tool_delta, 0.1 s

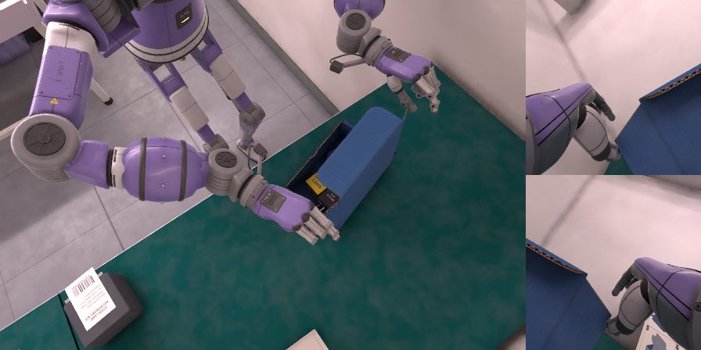R 50 628 140, 63 67 -38, 53 -74 -42, 26, tips 10 18 124, 14 75 125, 7 43 74, -10 41 66. L 271 628 398, 47 68 -57, -50 73 46, 26, tips 9 -18 124, 15 -75 125, 6 -43 75, -10 -40 66. Base. Camera 830, -10 92 38, 99 10 0

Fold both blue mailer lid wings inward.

R517490498527516509499t510501500i500500500m500500500r500500500 L516510497473515492499t511499501i500501500m500500500r500500501
